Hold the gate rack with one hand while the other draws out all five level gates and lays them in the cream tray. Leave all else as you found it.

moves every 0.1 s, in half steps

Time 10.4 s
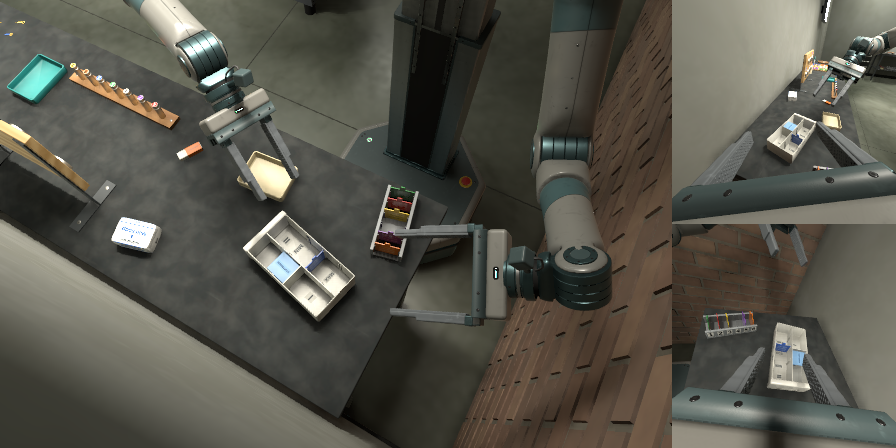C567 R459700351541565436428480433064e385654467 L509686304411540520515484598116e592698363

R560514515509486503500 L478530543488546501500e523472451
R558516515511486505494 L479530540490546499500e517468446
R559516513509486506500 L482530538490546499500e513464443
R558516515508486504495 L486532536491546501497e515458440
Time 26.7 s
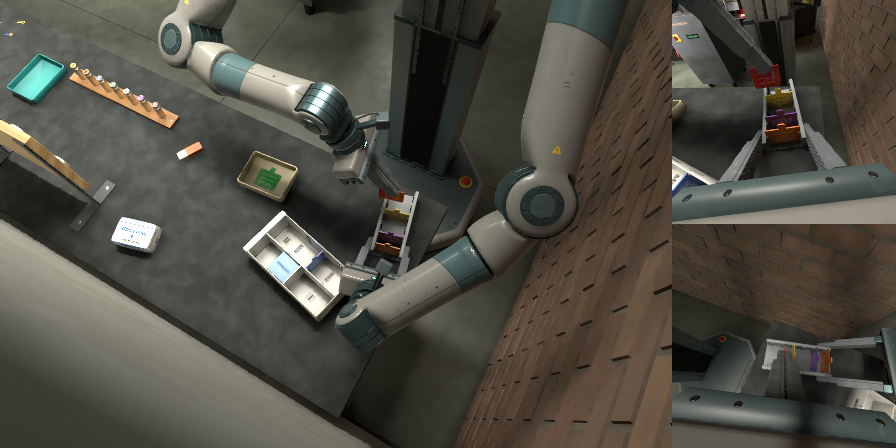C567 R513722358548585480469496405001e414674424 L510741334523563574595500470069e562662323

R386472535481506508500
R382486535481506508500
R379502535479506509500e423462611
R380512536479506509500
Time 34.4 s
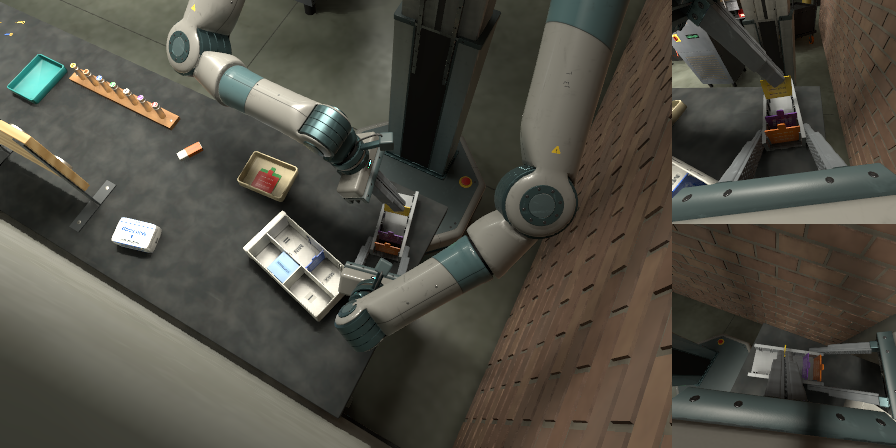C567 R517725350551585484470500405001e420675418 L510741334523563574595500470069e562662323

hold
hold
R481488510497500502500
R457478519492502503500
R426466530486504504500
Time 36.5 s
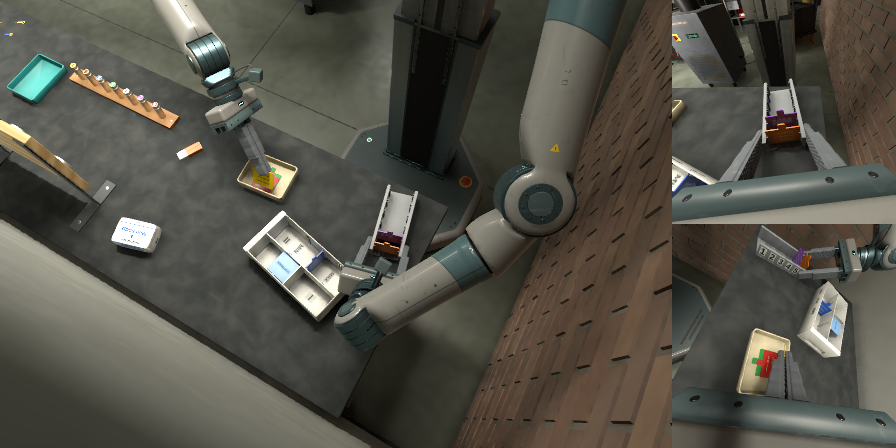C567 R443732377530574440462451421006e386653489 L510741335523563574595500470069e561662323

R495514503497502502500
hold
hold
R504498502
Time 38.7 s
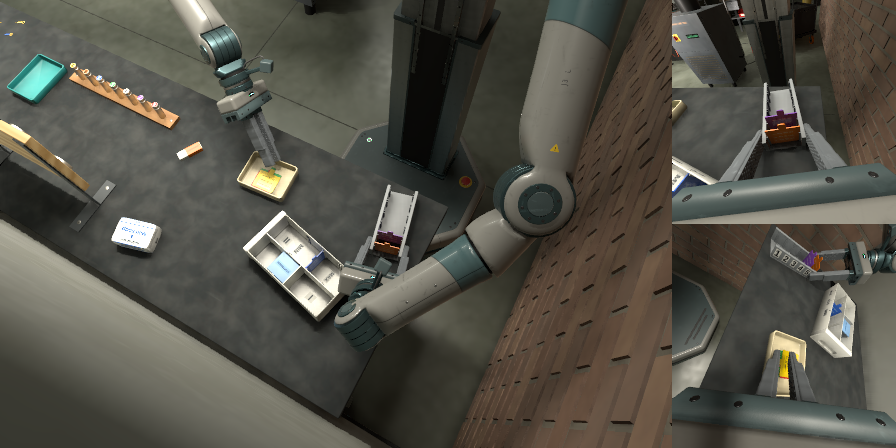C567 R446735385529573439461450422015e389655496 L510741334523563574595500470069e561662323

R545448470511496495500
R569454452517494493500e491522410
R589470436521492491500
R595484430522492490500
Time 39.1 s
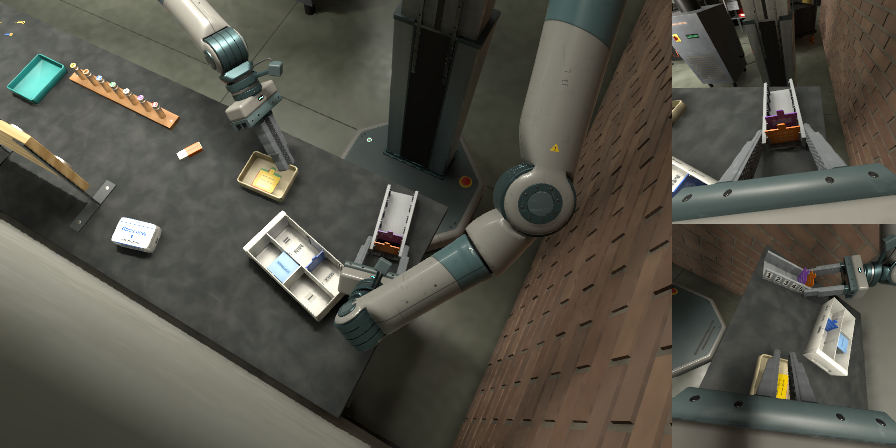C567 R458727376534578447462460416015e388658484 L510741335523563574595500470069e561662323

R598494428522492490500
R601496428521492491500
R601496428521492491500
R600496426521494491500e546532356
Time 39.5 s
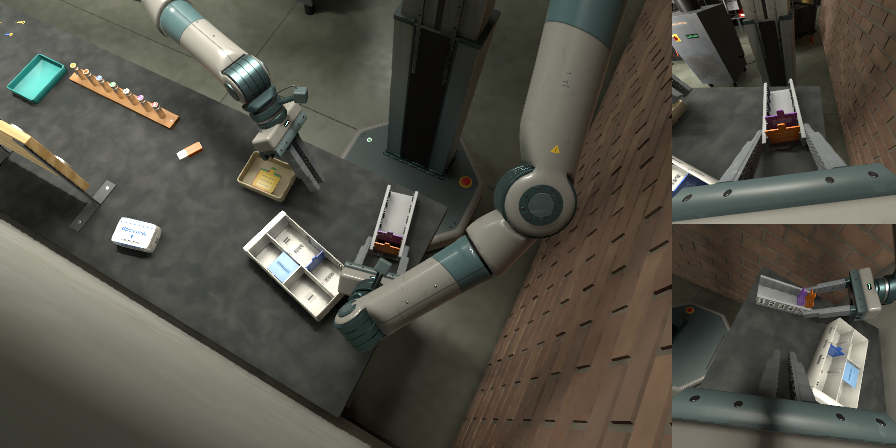C567 R475726364541582460464474410015e394667460 L510741334523563574595500470069e562662323

R598496428521494491500
R598496428521494491500
R598496428521492491500
R598496428521492491500
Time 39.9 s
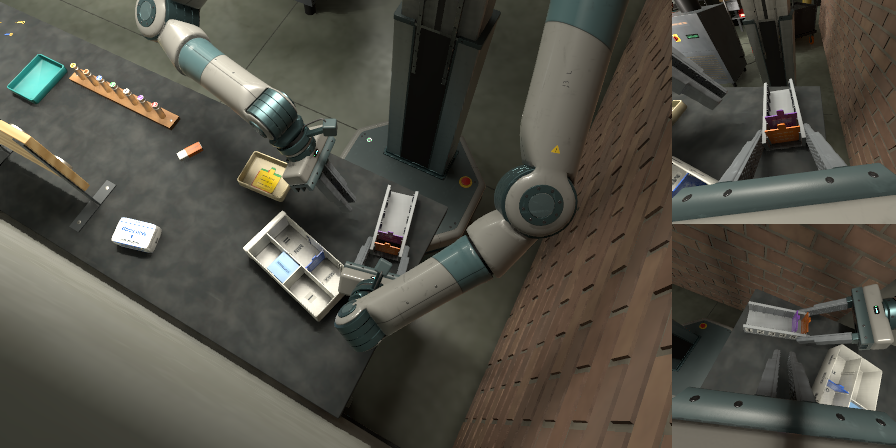C567 R493726351547584472467488406015e404671437 L510741334523563574595500470069e562662323

R598496428521494491500
R594500433518494491500
R578514448513496494500
R561530465507498496500
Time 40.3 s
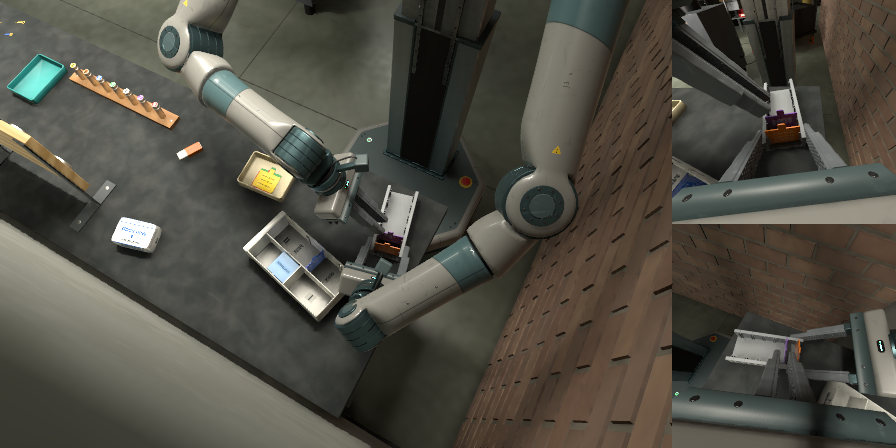C567 R507727340552584482470499405015e417672417 L510741334523563574595500470069e562662323

R544540483
R532540491500500500500
R519526497
hold
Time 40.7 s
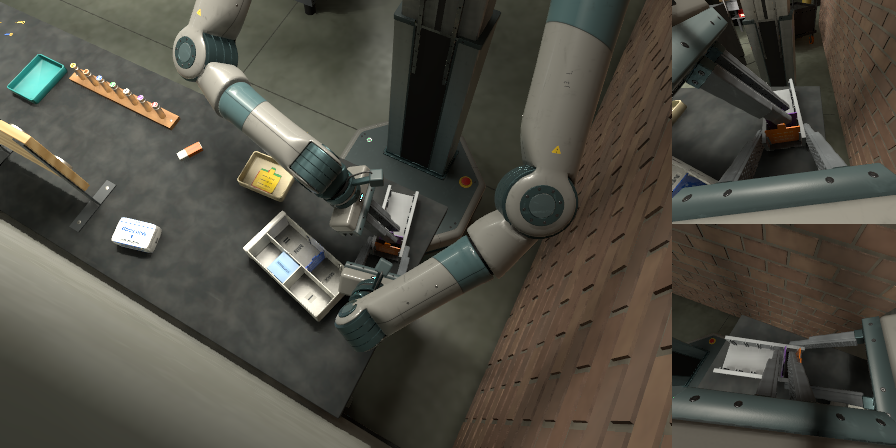C567 R514734337552584484470500405015e424675414 L510741334523563574595500470069e562662323

hold
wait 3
R498498501
R497498502
hold
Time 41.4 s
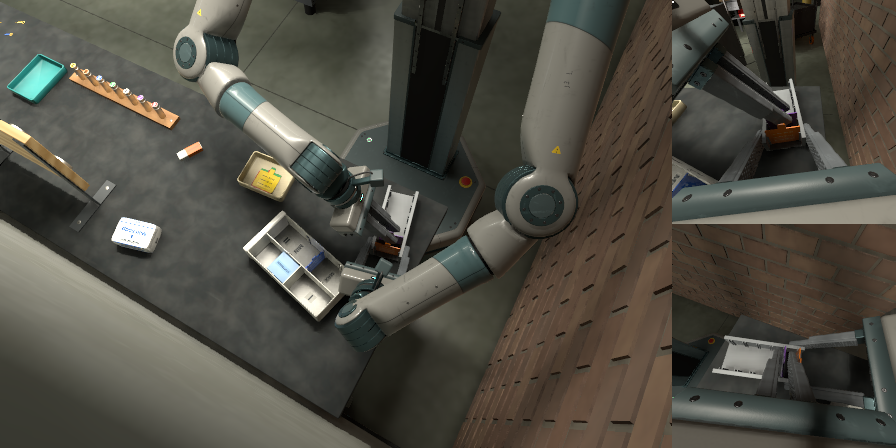C567 R513734337552584483470500405015e424675414 L510741334523563574595500470069e562662323

hold
hold
R499498503500500500485
hold
hold
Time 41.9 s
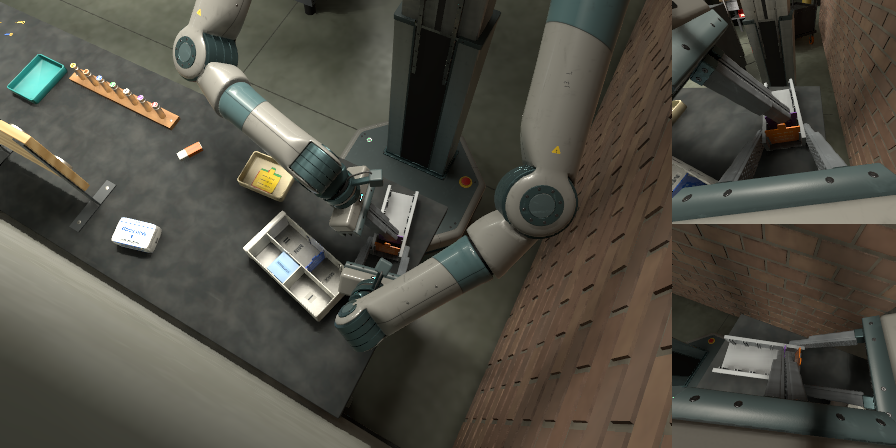C567 R513734337552584483470500405001e424675414 L510741334523563574595500470069e562662323

hold
hold
R502496503
R502492503
R502478503
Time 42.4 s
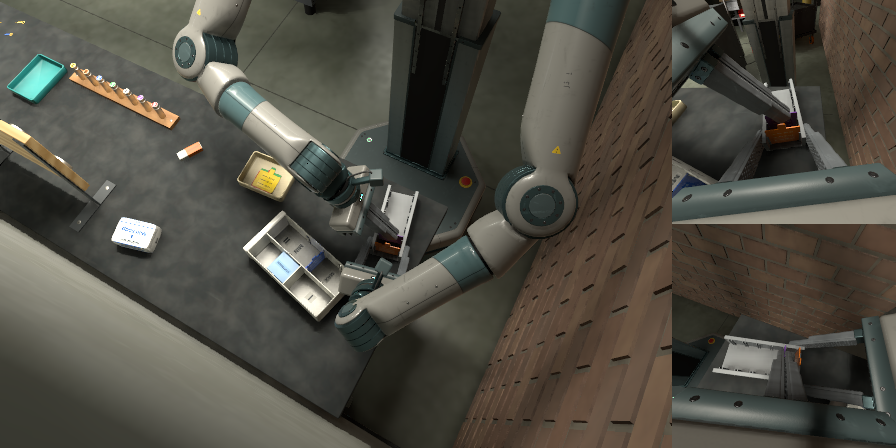C567 R513733337552584483470500405001e424675414 L510741334523563574595500470069e562662323

R501462502
R499450503
R499448503
R499464503
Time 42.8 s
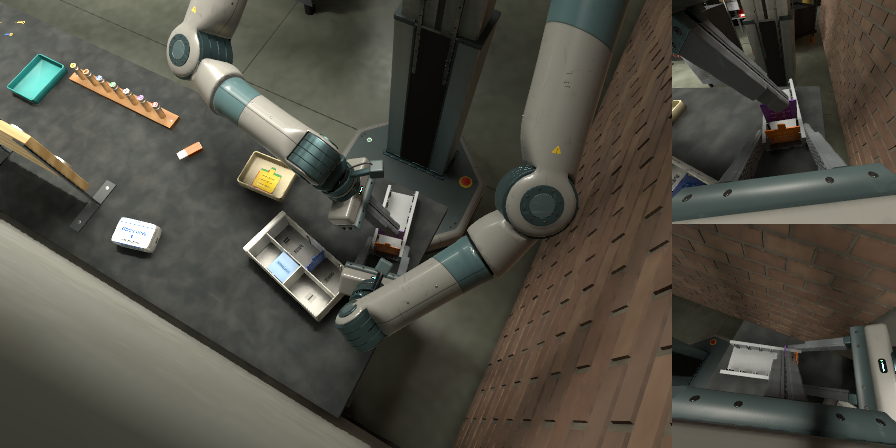C567 R513726337552584483470500405001e422673413 L510741334523563574595500470069e562662323

hold
R499494503
hold
hold
R481494515496502501500
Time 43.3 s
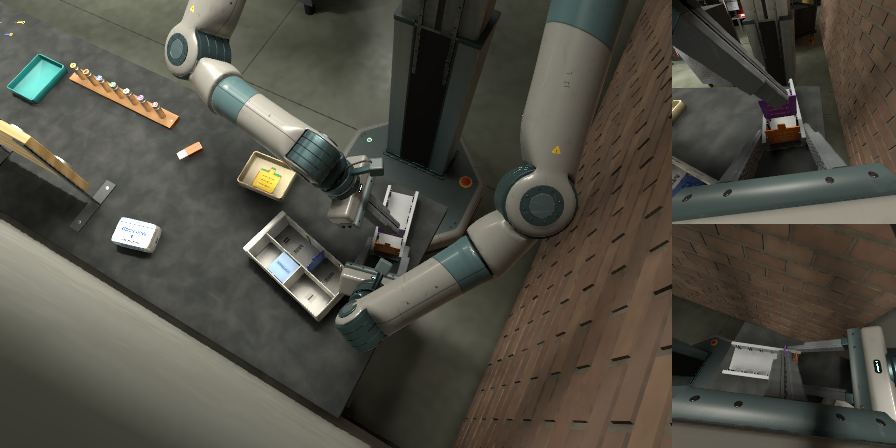C567 R513724337552584483470500405001e422672412 L510741334523563574595500470069e562662323

R458488528492502503500
R426484544486504504500
R409484555483504507500
R396490564481506508500
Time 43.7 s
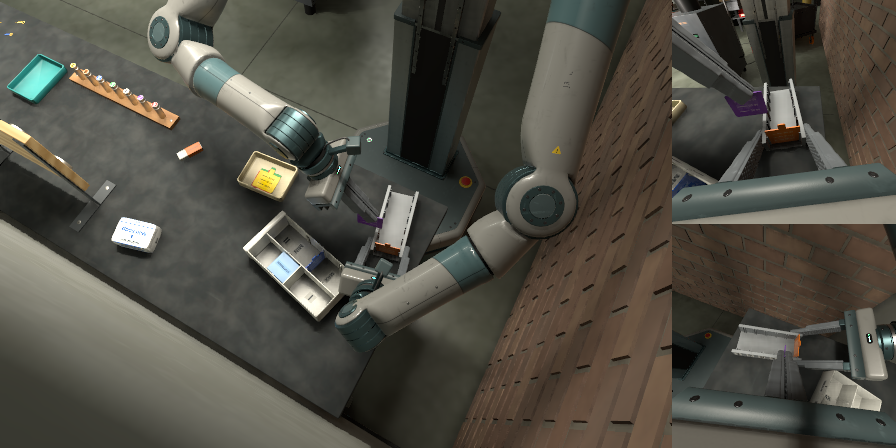C567 R503722343550584477468492406001e412671422 L510741334523563574595500470069e562662323

R394494565481506508500
R392500565481506508500
R392506565481506508500
R392508565481506508500
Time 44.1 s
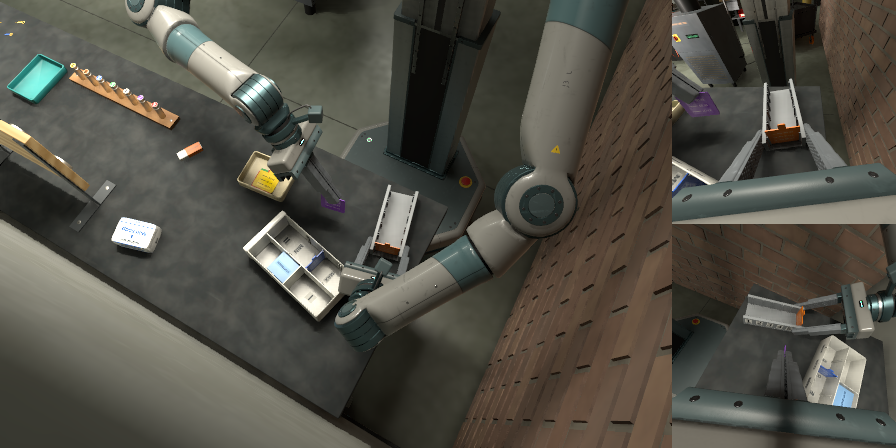C567 R481723356544582463465478409001e399668443 L510741334523563574595500470069e562662323

R393510566481506508500
R393508564479506509500e450458627
R393508564479506509500
R393508564479506509500
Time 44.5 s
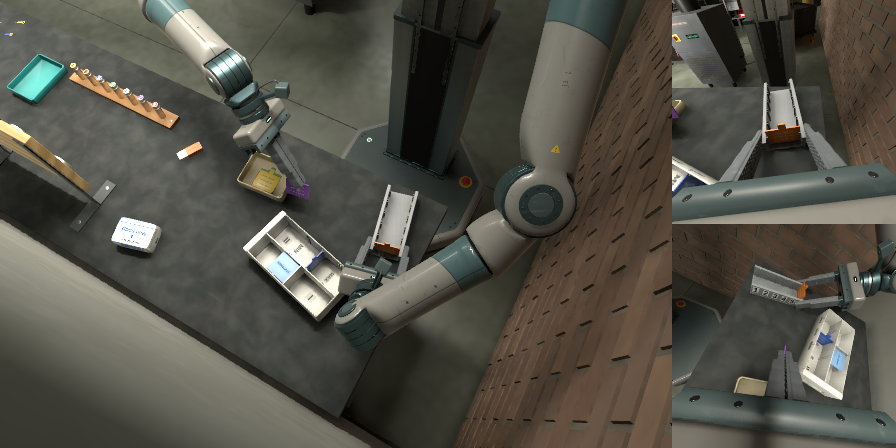C567 R462724366539579452463466414001e390662466 L510741334523563574595500470069e562662323

R396510564481506508500
R404518559481506508500
R419528549481506508500
R444538532483506507500
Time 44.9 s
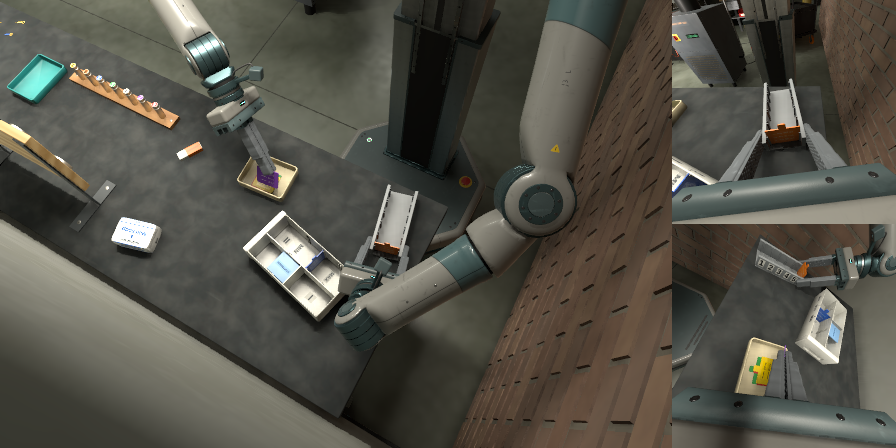C567 R445728376533574442462454420001e386654486 L510741335523563574595500470069e562662323

R467542519487504506514
R487530509
R495514503
hold
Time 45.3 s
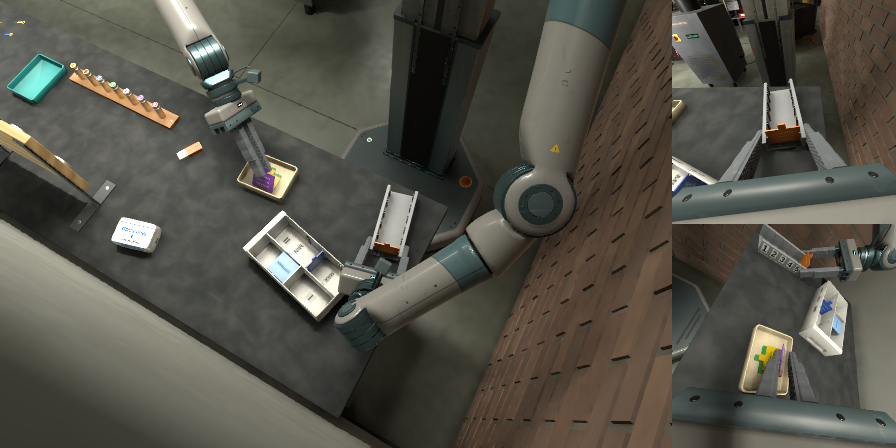C567 R442733377531572438462450422015e387654491 L510741334523563574595500470069e562662323

hold
R504498502
R506500506
R512502518
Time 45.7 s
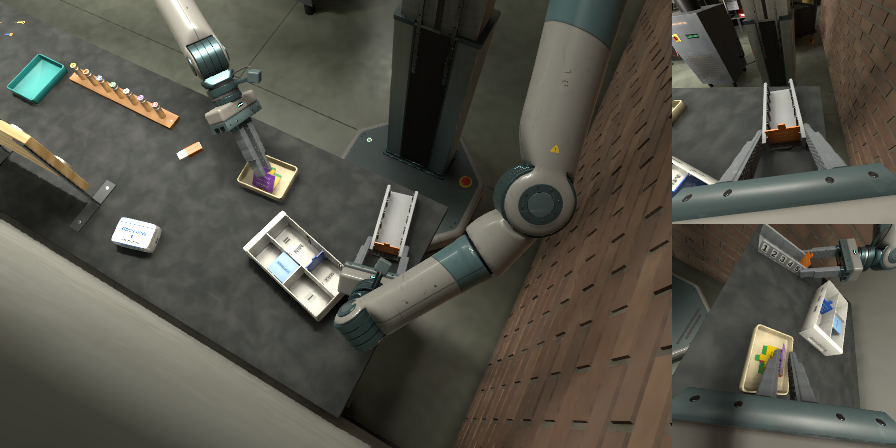C567 R442733378531572438462450422015e387654491 L510741334523563574595500470069e561662323

R519504533
R524506544
R527506544
R519506533
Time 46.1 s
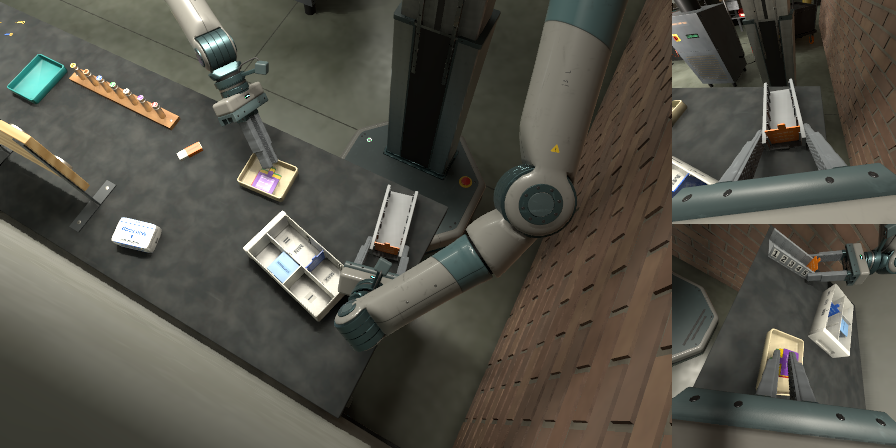C567 R446735385531572438462450422015e389655496 L510741335523563574595500470069e562662323

hold
hold
hold
hold
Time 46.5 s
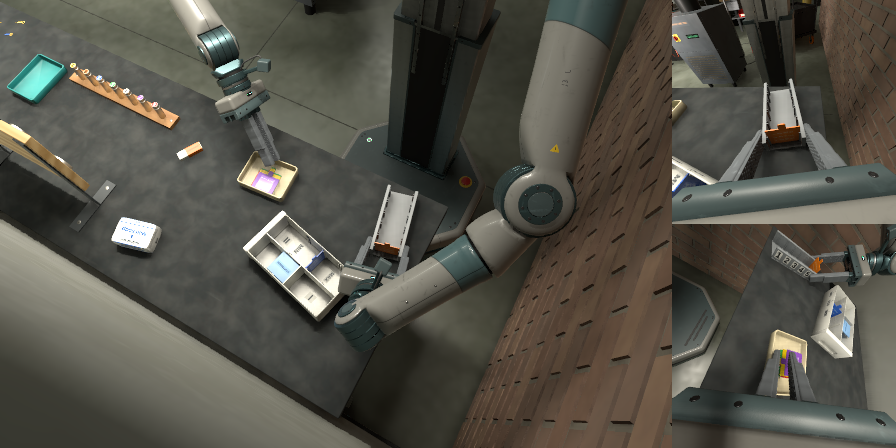C567 R446735386531572438462450422015e389655498 L510741334523563574595500470069e561662323

hold
R506498501
Re497500492
hold
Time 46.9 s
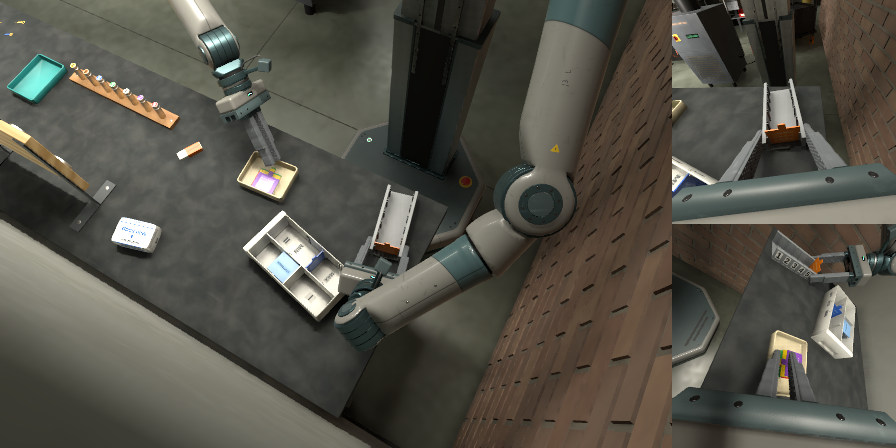C567 R447735386531572438462450422015e389655498 L510741335523563574595500470069e562662323

hold
hold
R503498501
hold
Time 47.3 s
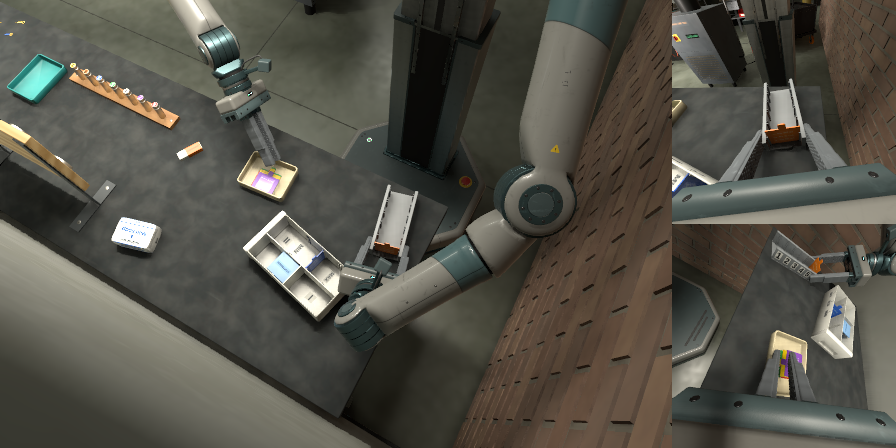C567 R446735386531572438462450422015e389655497 L510741334523563574595500470069e562663323

hold
hold
hold
hold
R508476494502500499500
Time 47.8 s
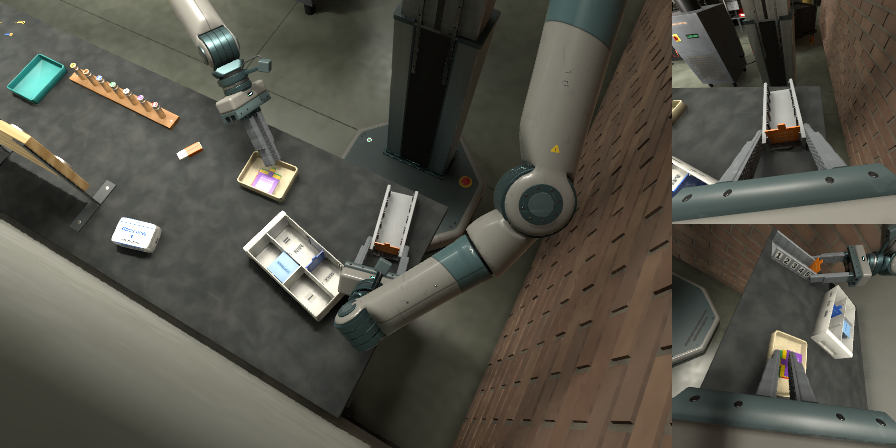C567 R446735386531572438462450422015e389655497 L510741334523563574595500470069e562663323

R520456487506498498500
R543446464511496495500
R568454443517494493500
R586472426521494491500e507548377
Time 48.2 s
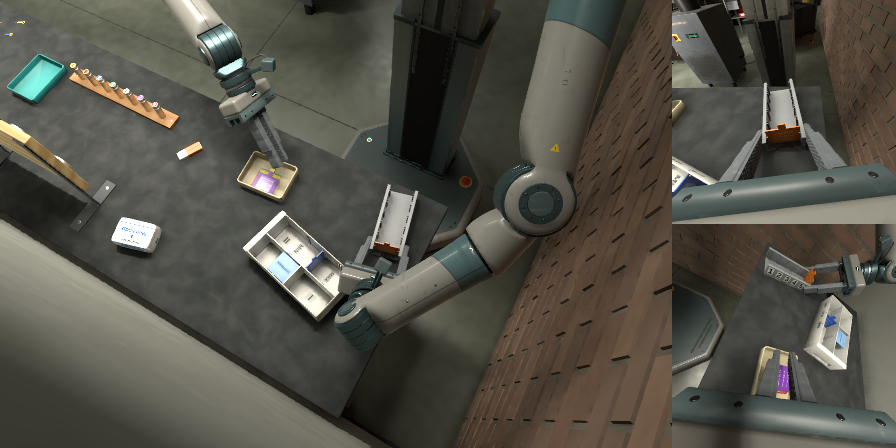C567 R454727379535576444462457418015e388656490 L510741335523563574595500470069e562663323

R593486419521494491500e516554362
R593496416521494491500
R594498418521492491500
R594496418521492491500
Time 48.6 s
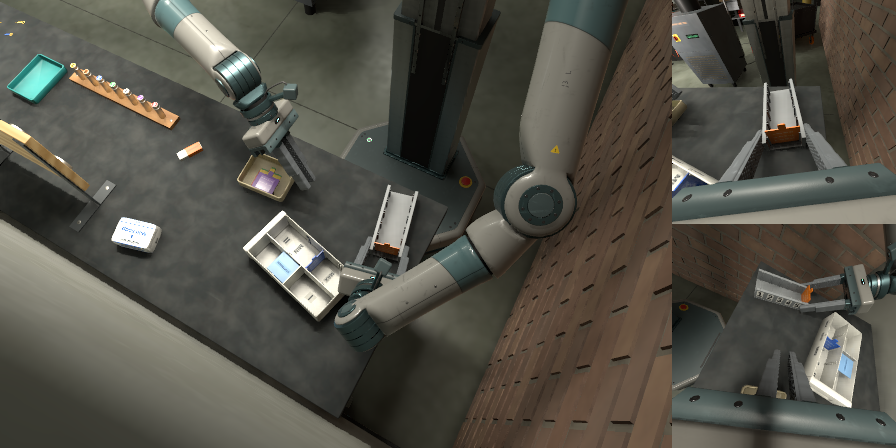C567 R468726366540579454463469413015e392666466 L510741334523563574595500470069e562663323

R594496418521494491500
R594496418521494491500
R594496418521494491500
R593496416521494491500
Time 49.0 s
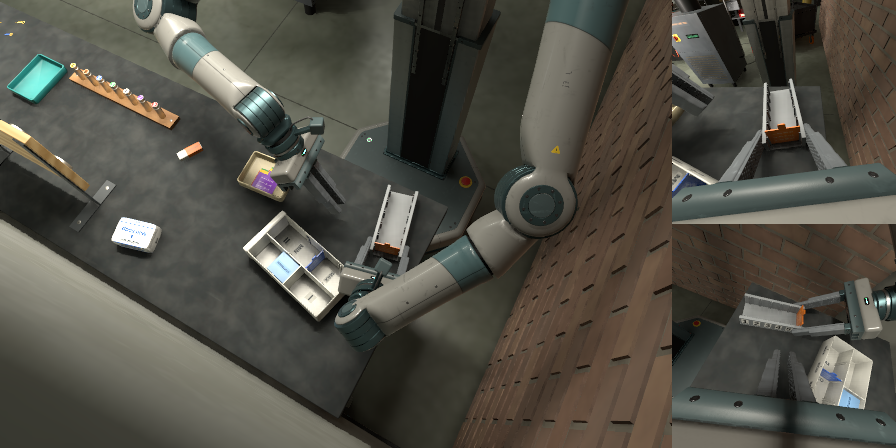C567 R487726350547582468466484408015e402671442 L510741334523563574595500470069e562663323

R593496416521494491500
R592496418519494492500
R591498423519494492500
R577512439514496496500
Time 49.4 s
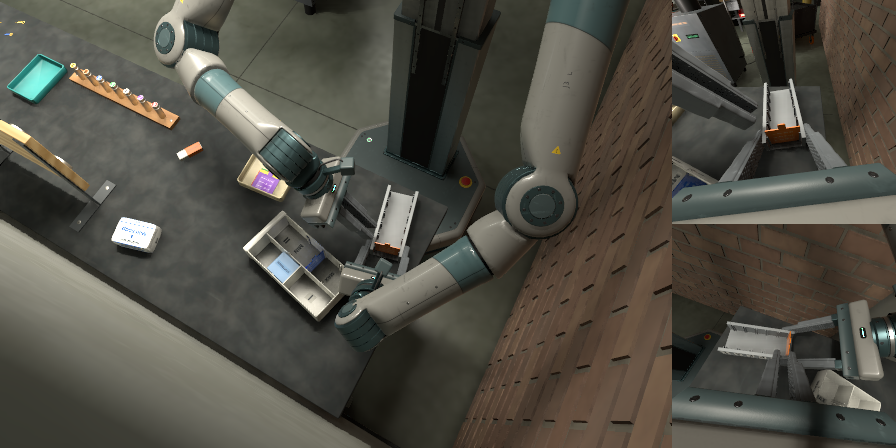C567 R501726337552583479468496405015e415672419 L510741334523563574595500470069e562663323

R562528459508496497500
R546540479
R533540488
R518528495
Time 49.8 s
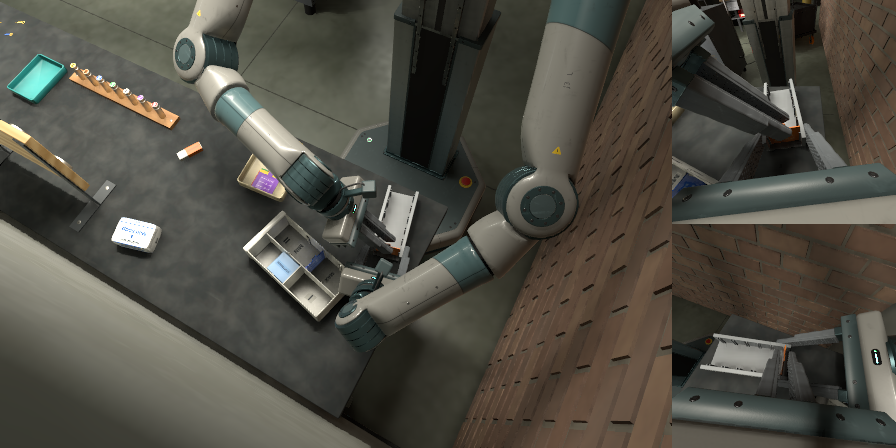C567 R511733331553583483470500404015e425674411 L510741334523563574595500470069e562662323

R507514500500502500500
hold
hold
R501496502
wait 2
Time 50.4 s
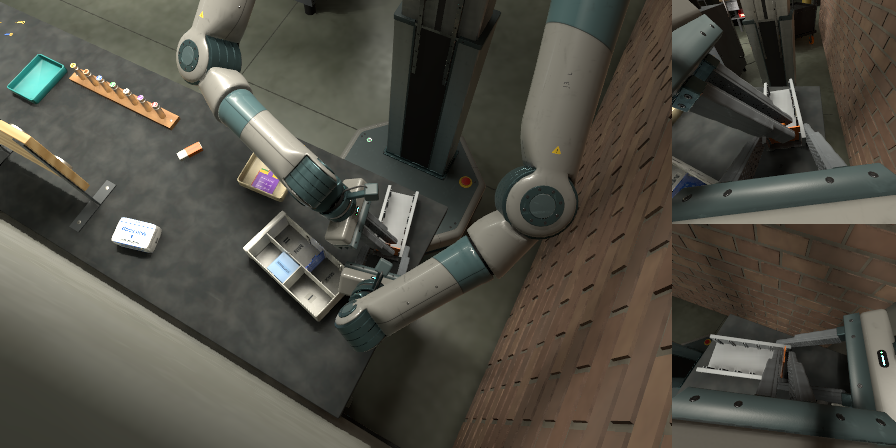C567 R512734331553583483470500405015e426675411 L510741334523563574595500470069e562662323

hold
R498496501
hold
hold
R499498503
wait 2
R499498503500500500485
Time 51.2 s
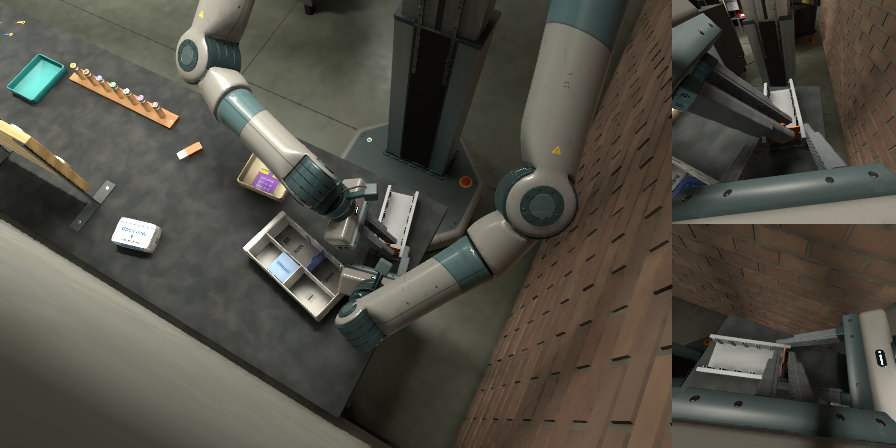C567 R511734331553583483470500405015e426675411 L510741334523563574595500470069e562662323

hold
hold
hold
hold
R499496503
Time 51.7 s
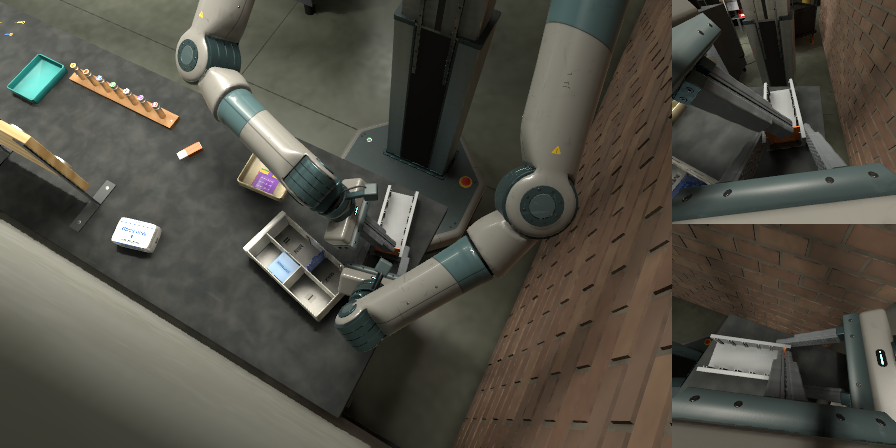C567 R511734331553583483470500405001e426675411 L510741334523563574595500470069e562662323

R499486503
R501468502
R501454502
R501448502
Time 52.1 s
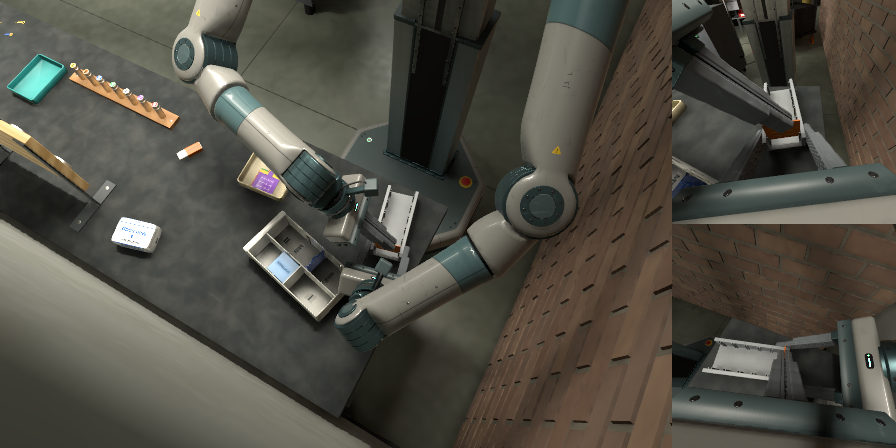C567 R511728331553583483469500405001e425673410 L510741334523563574595500470069e562662323

R499458503
R499474503
hold
hold
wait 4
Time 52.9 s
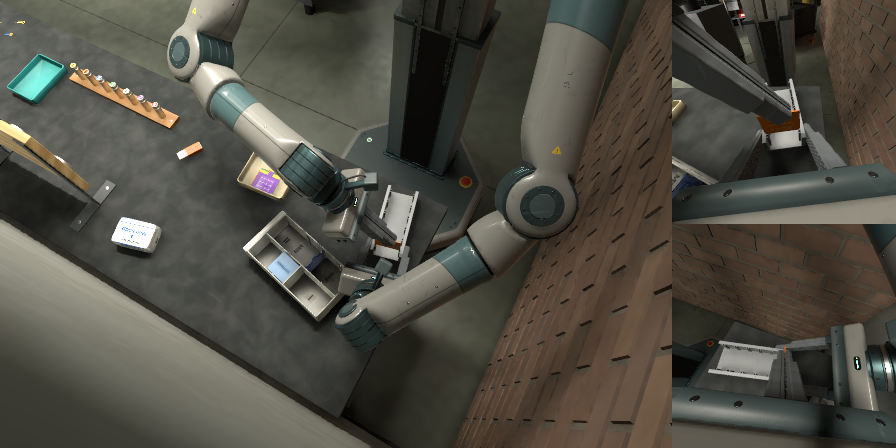C567 R511724331553583483470500405001e423671409 L510741334523563574595500470069e562663323

hold
R481494518496500501500
R459490532492502503500
R429484552486504504500
R412482566483506507500
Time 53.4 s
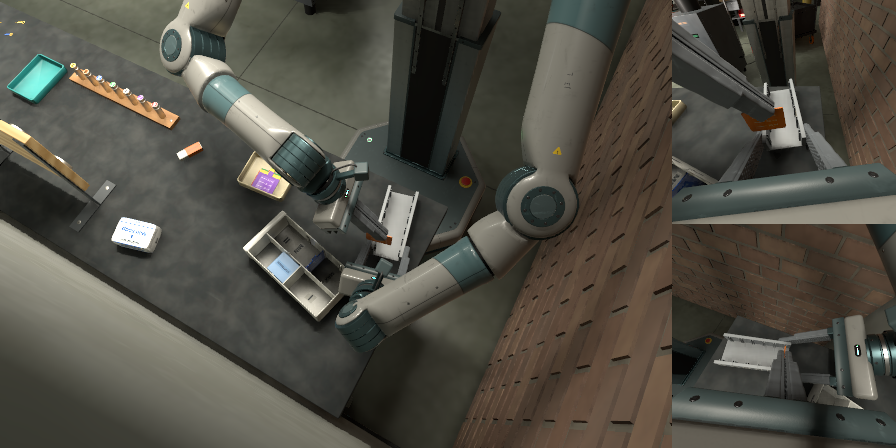C567 R505723335552583479469496405001e417671416 L510741334523563574595500470069e562662323

R400486574481506508500
R397492576481506508500
R397500576481506508500
R397506573481506508500
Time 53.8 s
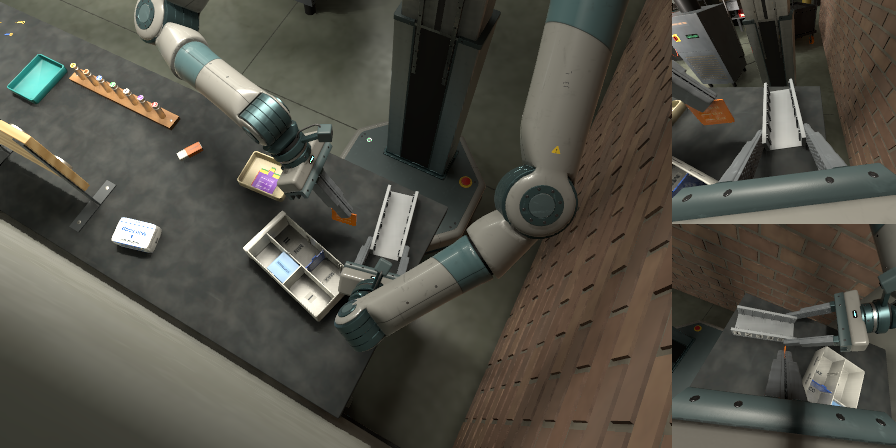C567 R487722347547582467465483408001e403670436 L510741334523563574595500470069e562663323

R398510575479504509500
R398510575479504509500
R397508576481506508500e449460632
R397506576481506508500e455452631
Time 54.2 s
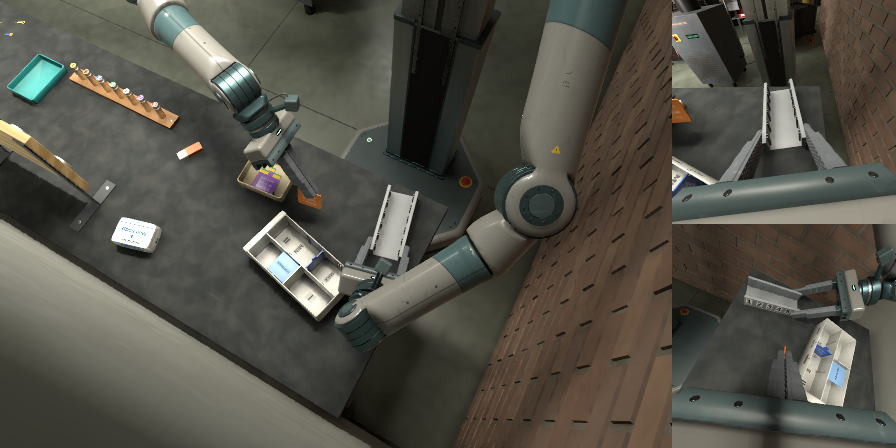C567 R469723360542580456464470412001e393665460 L510741334523563574595500470069e562663323

R397508576481506508500e461446629
R400510574479506509500e470444625
R408518568481506508500
R421528558481506508500
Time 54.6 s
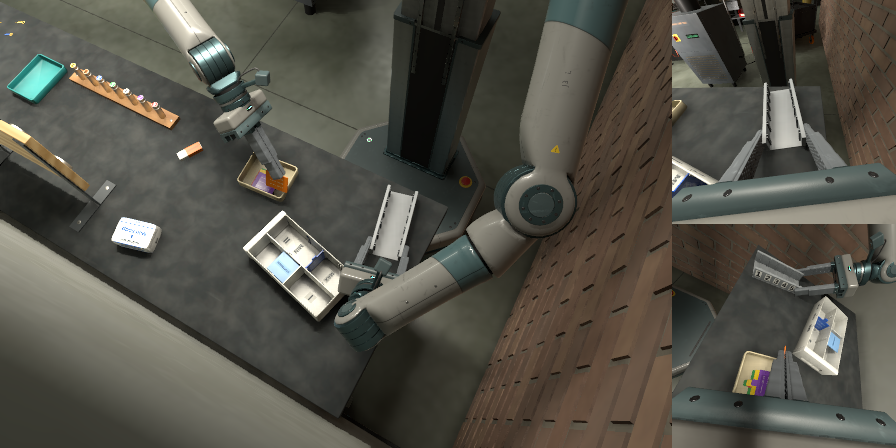C567 R452725371537576446462460417001e386656482 L510741334523563574595500470069e562662323

R443538540484506506500
R466540525487504506514
R485528510
R498514504
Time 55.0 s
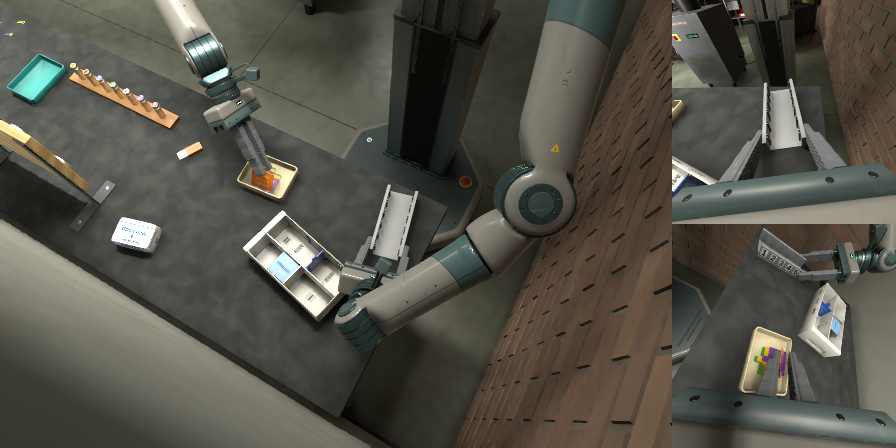C567 R442732378532572438462451422015e387654492 L510741335523563574595500470069e562662323

hold
hold
hold
R504500507
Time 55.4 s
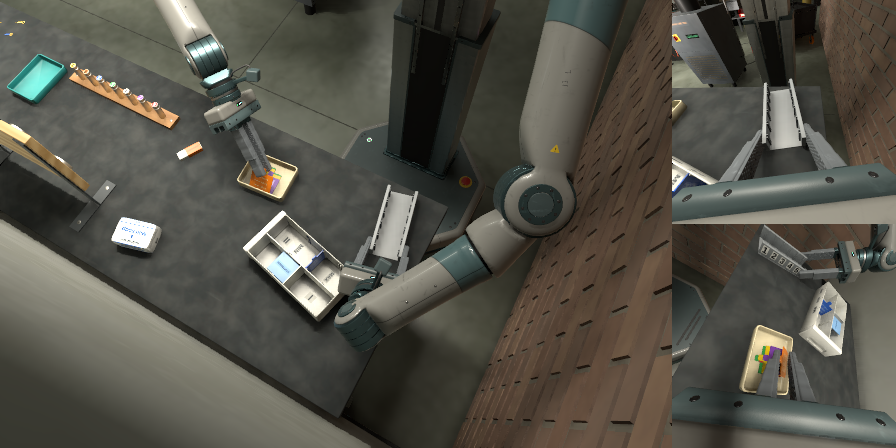C567 R442733378532572438462450422015e387654492 L510741335523563574595500470069e561662323

R512504518
R519508533
R524510544
R524508544
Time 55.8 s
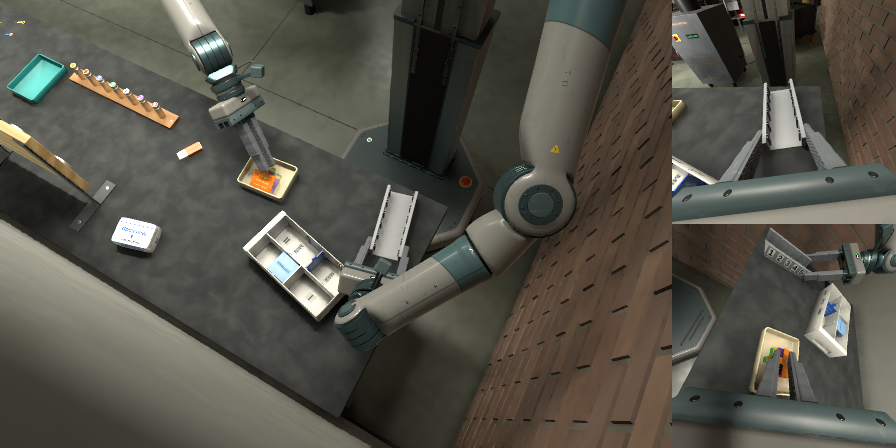C567 R444734382532572438462450422015e389655496 L510741334523563574595500470069e562662323

R518506531
hold
hold
R503498501
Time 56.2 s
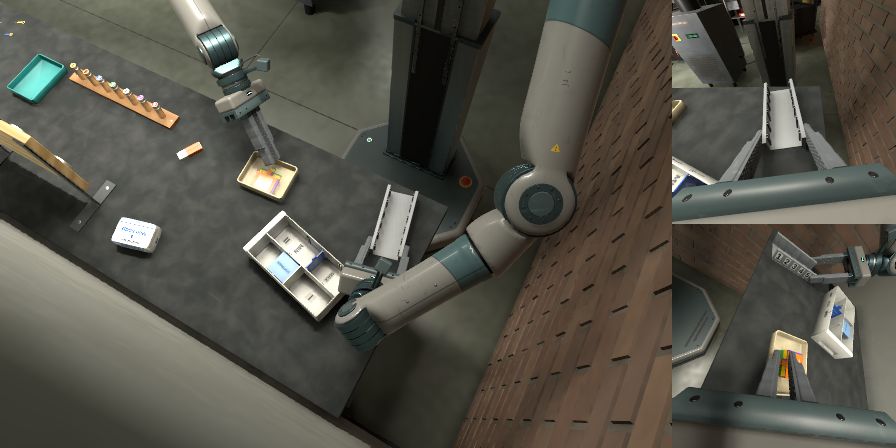C567 R446735386532572438462450422015e390655499 L510741335523563574595500470069e562662323

hold
hold
hold
hold
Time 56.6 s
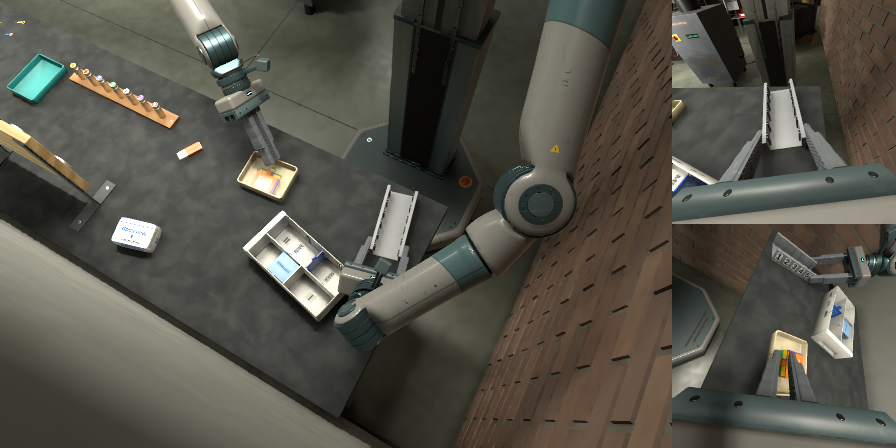C567 R446735386532572438462450422015e390655499 L510741335523563574595500470069e562662323

R506498501
hold
hold
hold
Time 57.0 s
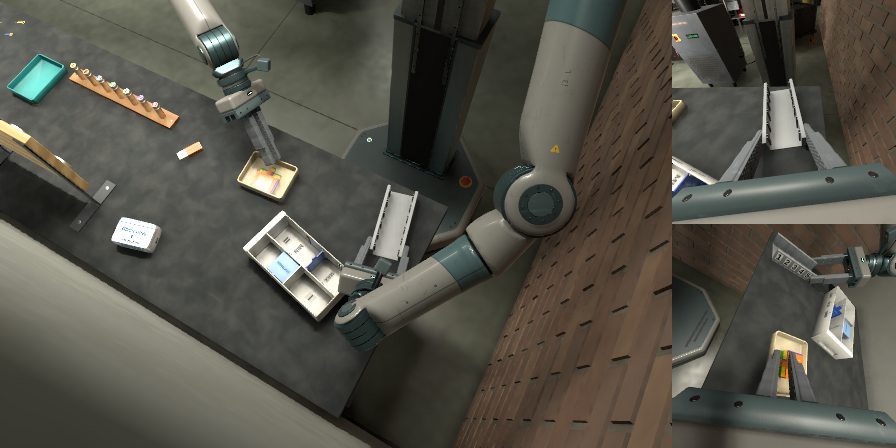C567 R447735386532572438462450422015e390655499 L510741334523563574595500470069e562662323

hold
hold
hold
hold
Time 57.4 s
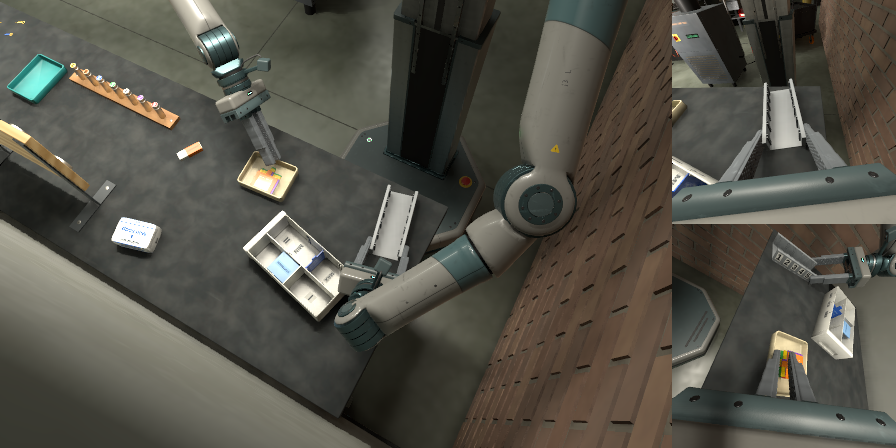C567 R447735386532572438462450422015e390655499 L510741334523563574595500470069e562662323

hold
hold
hold
hold
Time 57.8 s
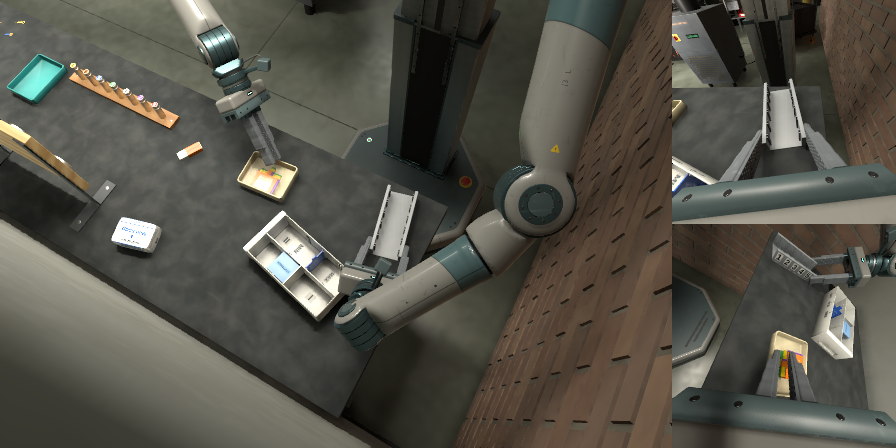C567 R447735386532572438462450422015e390655499 L510741335523563574595500470069e562662323

hold
hold
hold
hold
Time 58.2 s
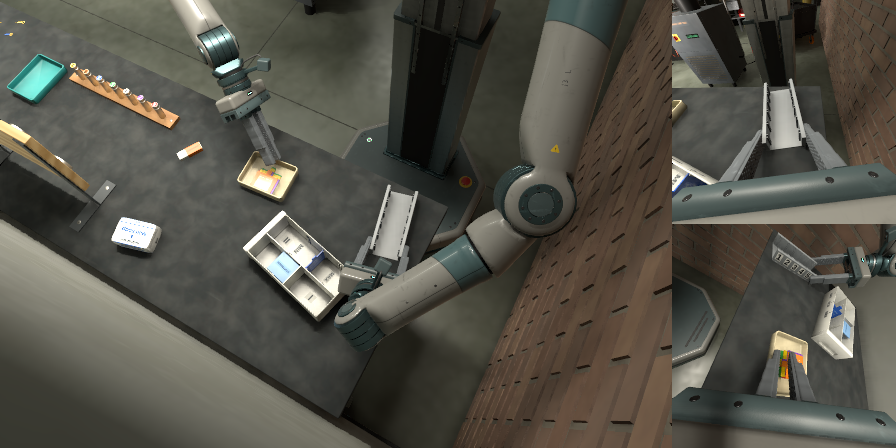C567 R447735386532572438462450422015e390655499 L510741335523563574595500470069e562662323

hold
hold
R503488501 L503498501500500500523
R503478501502500499500
